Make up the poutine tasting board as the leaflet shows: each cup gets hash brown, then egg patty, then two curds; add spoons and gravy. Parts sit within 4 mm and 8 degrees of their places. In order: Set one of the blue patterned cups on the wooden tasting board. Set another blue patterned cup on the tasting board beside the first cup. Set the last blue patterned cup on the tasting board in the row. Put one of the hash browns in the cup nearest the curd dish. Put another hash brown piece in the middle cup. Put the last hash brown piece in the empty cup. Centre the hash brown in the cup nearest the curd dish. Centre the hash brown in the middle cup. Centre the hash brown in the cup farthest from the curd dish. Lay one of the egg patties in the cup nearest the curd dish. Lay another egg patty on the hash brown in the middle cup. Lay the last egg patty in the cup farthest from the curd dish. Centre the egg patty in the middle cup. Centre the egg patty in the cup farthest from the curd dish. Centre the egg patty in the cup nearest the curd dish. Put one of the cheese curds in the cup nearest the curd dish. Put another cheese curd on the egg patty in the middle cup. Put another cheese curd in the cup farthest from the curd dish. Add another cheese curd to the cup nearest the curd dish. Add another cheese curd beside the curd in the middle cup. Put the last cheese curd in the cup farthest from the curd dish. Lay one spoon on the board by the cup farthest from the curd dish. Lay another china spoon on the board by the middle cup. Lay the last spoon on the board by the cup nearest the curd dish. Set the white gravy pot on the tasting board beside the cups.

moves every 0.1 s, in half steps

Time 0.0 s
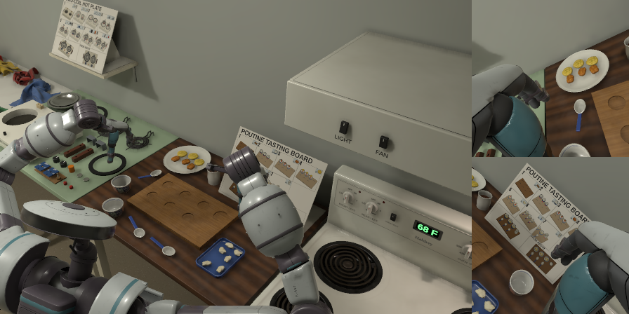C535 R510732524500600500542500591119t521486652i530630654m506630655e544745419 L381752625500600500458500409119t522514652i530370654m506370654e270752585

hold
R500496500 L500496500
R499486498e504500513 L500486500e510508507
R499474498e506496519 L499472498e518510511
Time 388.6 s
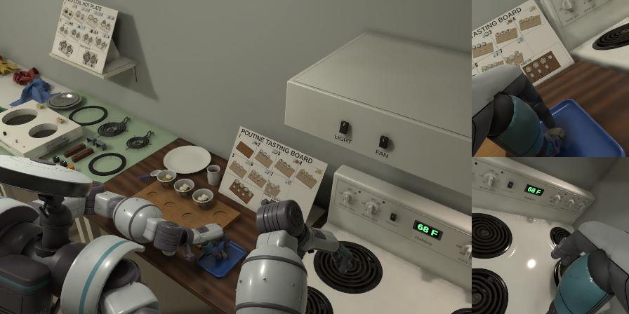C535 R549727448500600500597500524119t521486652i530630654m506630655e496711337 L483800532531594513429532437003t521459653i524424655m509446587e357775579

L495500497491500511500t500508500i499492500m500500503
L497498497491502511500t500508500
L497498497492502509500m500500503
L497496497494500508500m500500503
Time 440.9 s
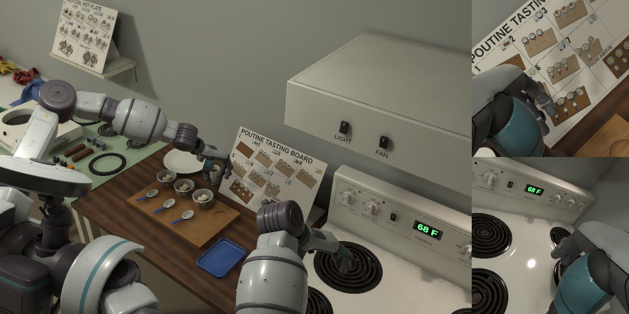C535 R549727448500600500597500524119t521486652i530630654m506630655e497711337 L479771601500600501418501443042t522481653i534407655m509431655e351674582

L514538413t500497500m500502500e533496491
L513538421t500491500i500503500m500502499e527512499
L509536439t500496500i500501500m500501500e512538513
L506534463t500495500i500504500m500502500e509544516
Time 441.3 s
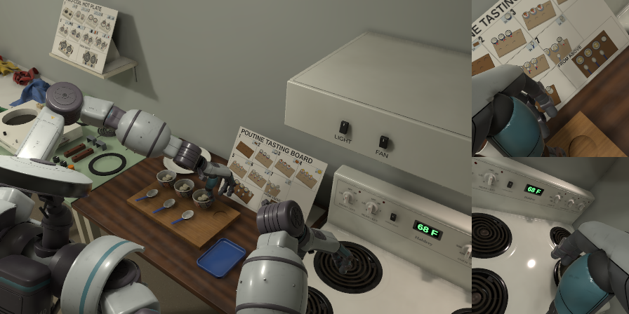C535 R549727448500600500597500524119t521486652i530630654m506630655e497711337 L482778586500600501418501443035t522477653i534408654m509434654e356677582

L502526485t500494500i500505500e507524508
L500514494
Lt499494500i500505500m500501500
Lt499494500i500505500
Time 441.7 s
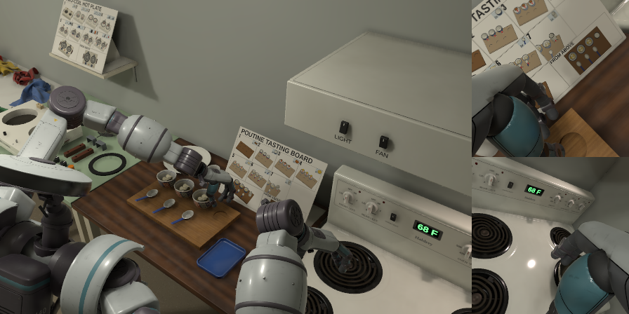C535 R549726448500600500597500524119t521486652i530630654m506630655e496711337 L482783582500600501418500443025t522470653i534414654m509435654e357680584

Lt500494500i500505500
L500500500t500494500i500505500
Lt500495500i500505500
Lt500495500i500505500
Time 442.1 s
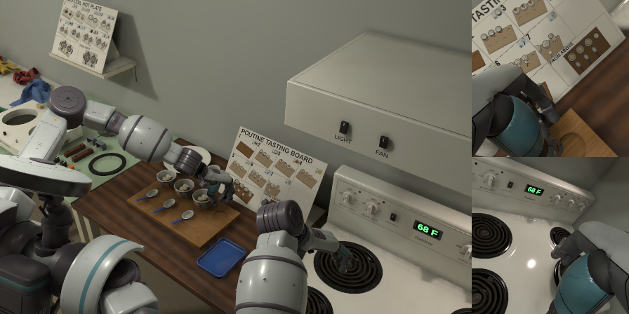C535 R549727448500600500597500524119t521486652i530630654m506630655e496711336 L482783582500600501418500443015t521463653i534420655m509436654e357680584

Lt500495500i500505500
Lt500495500i500505500
Lt500495500i500505500
Lt500495500i500505500
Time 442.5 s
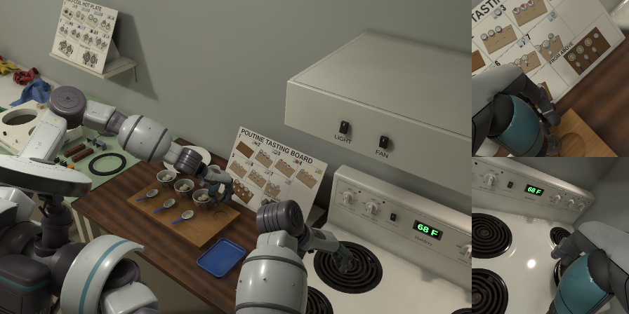C535 R549727448500600500597500524119t521486652i530630654m506630655e496711336 L482782582500600501418500443006t522458653i534426655m509436654e357680584

Lt500495500i500505500
Lt499500500i500500499m500492500
L500498500t500505500i500495500m500488500
L500494500t500510500i500491500m500486500
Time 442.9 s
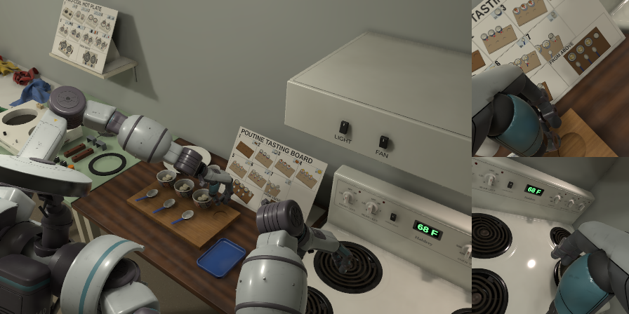C535 R549727448500600500597500524119t521486652i530630654m506630655e496711336 L482782582500600501418500443006t521456653i534428654m509430654e357680584

L500478500t500511500i500489501m500487500
L495464506t500512500i500489500m500488500
L478456519t500512500i500488500m500489500
L459458537t500512500i500488500m500489500e447478503
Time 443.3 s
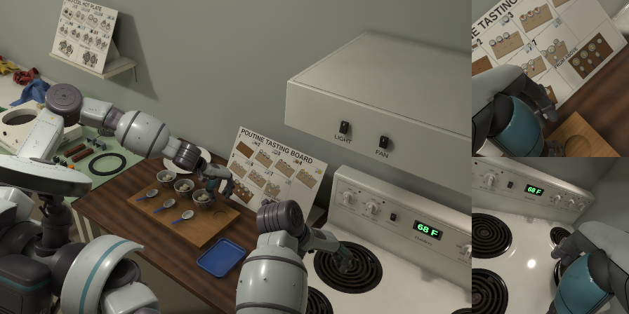C535 R549727448500600500597500524119t521486652i530630654m506630655e496711336 L480776584500600501418500443034t521469653i534415655m509414654e353677583

L432476559t500512500i500488500m500489500e424488510
L414498577t500512500i500489500m500489500e411504516
L412512590t500512500i500489500m500489500e411512516
L424516597t500511500i500489500m500489500e423520514
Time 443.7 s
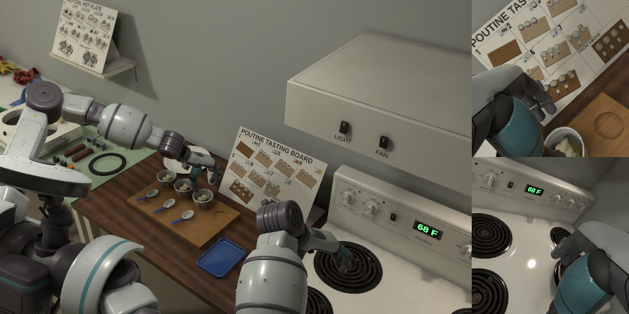C535 R549726448500600500597500524119t521486652i530630654m506630655e496711336 L464774599500600501418501443062t521484653i534400655m509401654e335677586

L454520607t500508500e454528513
L488522616e494538514
L522522619e529544514
L543522612e550552515
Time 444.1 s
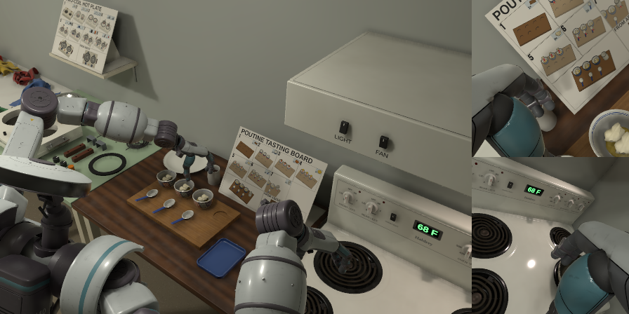C535 R549726448500600500597500524119t521486652i530630654m506630655e496711337 L460778623500600500418500443077t521491653i534393655m509393654e332685589

L556518600500498500500e562556511
L558516583e567554508
L546512559e557540502
L534502538e537520498
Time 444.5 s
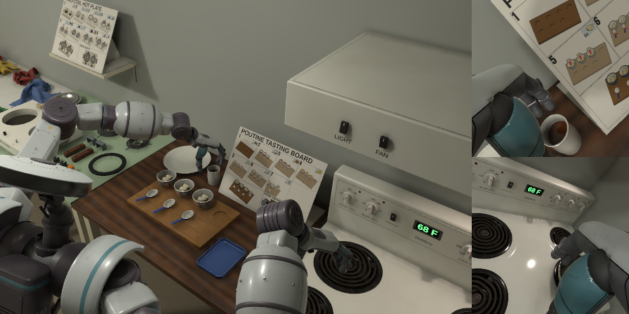C535 R549726448500600500597500524119t521486652i530630654m506630655e497711337 L471781641500600499418499442078t521491653i534393655m509393654e345696591

L517502516
hold
hold
hold
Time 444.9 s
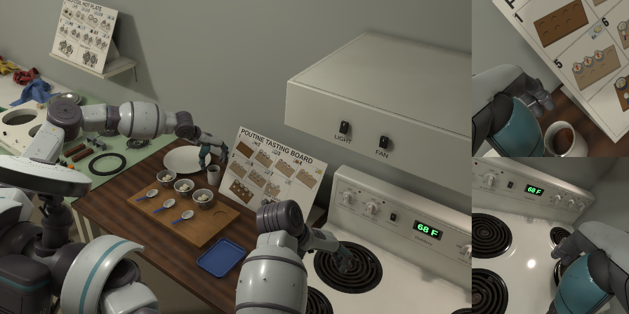C535 R549726448500600500597500524119t521486652i530630654m506630655e496711337 L473781643500600499418500442078t521491653i534393655m509393654e348697591

L500520500
L502538499
L502548499502500499500
L502542499e509514502
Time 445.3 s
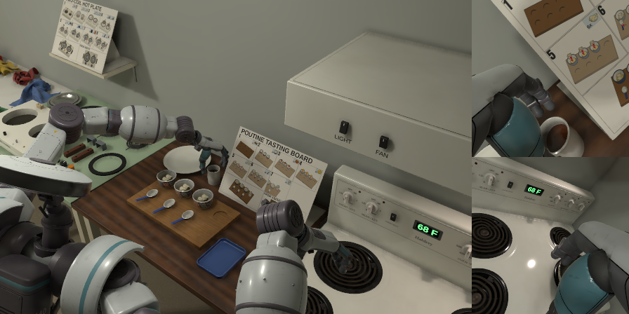C535 R549727448500600500597500524119t521486652i530630654m506630655e496711336 L473788643500600500418500442078t521491653i534393655m509393654e348701591

L499536498e504512501
L499526498e504510501
hold
hold
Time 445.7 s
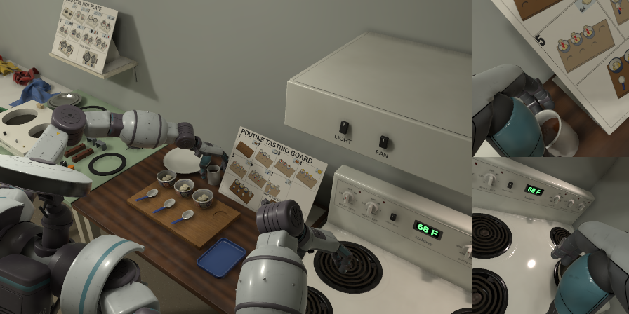C535 R549726448500600500597500524119t521486652i530630654m506630655e496711336 L473793643500600501418501442078t521491653i534393655m509393654e349703591

hold
L500502500t500495500i500503500m500503500
Lt500494500i500505500m500505500
Lt500494500
Lt500496500i500505500m500505500
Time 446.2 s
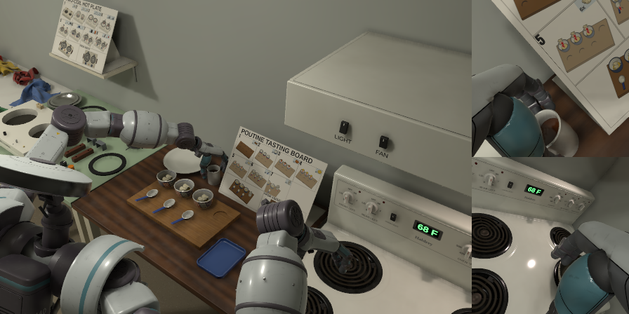C535 R549727448500600500597500524119t521486652i530630654m506630655e496711336 L473794643500600501418501442070t521487653i534396655m509396654e349703591

Lt500496500i500505500m500505500
Li500505500m500505500
Lt500497500i500505500m500505500
Lt500497500i500505500m500505500
